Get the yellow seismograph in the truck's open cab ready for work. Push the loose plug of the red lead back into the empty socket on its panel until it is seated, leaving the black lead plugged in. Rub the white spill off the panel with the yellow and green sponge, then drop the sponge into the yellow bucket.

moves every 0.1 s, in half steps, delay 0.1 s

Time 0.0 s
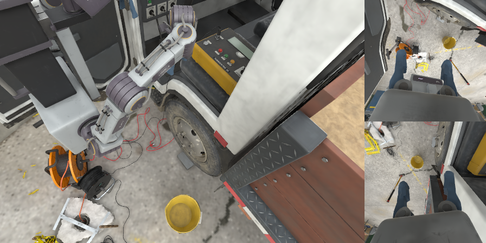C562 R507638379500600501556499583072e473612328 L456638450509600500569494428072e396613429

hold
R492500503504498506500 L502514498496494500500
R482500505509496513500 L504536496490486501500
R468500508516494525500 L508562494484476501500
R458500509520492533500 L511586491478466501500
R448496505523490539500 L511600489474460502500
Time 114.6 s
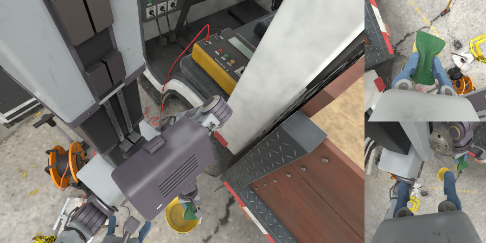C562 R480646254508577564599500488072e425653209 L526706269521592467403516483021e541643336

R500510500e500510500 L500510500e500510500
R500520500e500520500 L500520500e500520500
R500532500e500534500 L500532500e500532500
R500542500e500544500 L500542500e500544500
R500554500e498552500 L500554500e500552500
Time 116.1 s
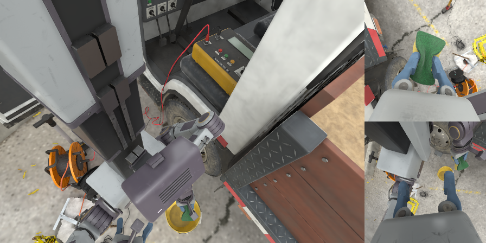C562 R480672254508577564599500488072e424677209 L526732268521592467403516483021e542667335

R500558500e502558500 L500556500e500558502
R500560500e500560500 L500560500e500560500
R500558500e502560500 L500558500e500560500
R500560500e500560500 L500560500e500560500
R500558500e500558500 L500558500e500560500
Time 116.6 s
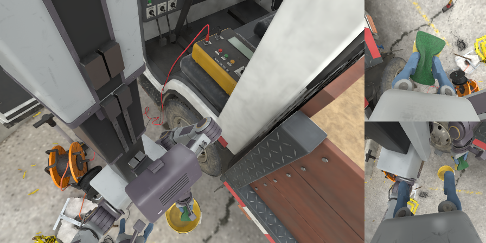C562 R480683254508577564599500488072e424688209 L526743268521592467403516483021e541678335

R500560500e500558500 L500560500e500558500
R500556500e500558500 L500558500e500558502
R500558500e500558500 L500558500e500558502
R500556500e500558500 L500556500e500558502
R500560500e500558500 L500558500e500558500
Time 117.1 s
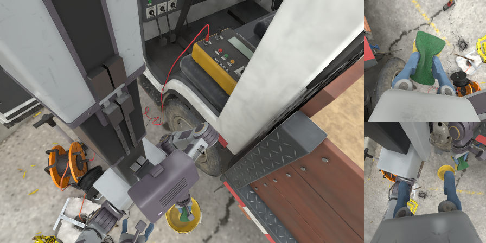C562 R480694254508577564599500488072e424699209 L526755268521592466403516483021e541689335

R500558500e500558500 L500558500e500558500
R500558500e500558500 L500558500e500558500
R500558500e500558500 L500558500e500558500
R500556500e502558500 L500556500e500558502
R500556500e502558500 L500556500e500558502
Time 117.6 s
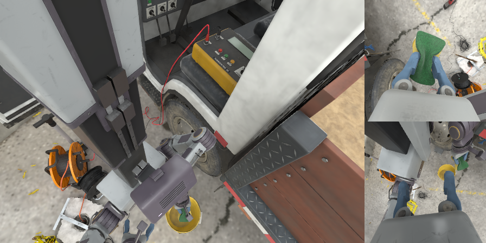C562 R480706254508577564599500488072e424710209 L526766268521592467403516483021e541700335

R500554500e504558500 L500554500e498558502
R500548500e506556502 L500548500e496556504
R500536500e506546502 L500536500e498546504
R500524500e504530500 L500524500e498532504
hold
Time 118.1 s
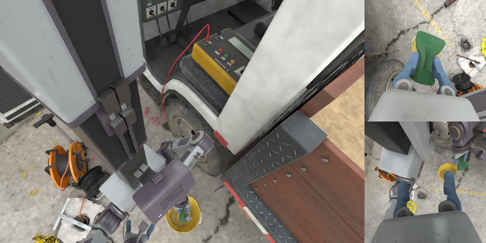C562 R480715254508577564599500487072e425721209 L526775268521592467403516483021e541711336

hold
hold
hold
hold
L512530501500500504500
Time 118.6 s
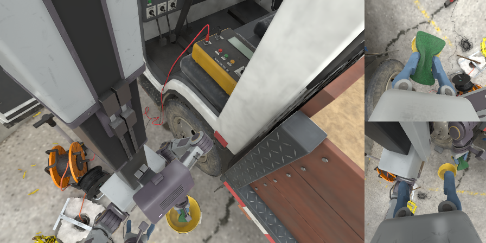C562 R480716254508577564599500488072e425723209 L526776268521592466403516483021e541713336

L524560502499498508500
L538594504499496512500
L546618505497496516500
L551632509497496516500
L549640511495494518500
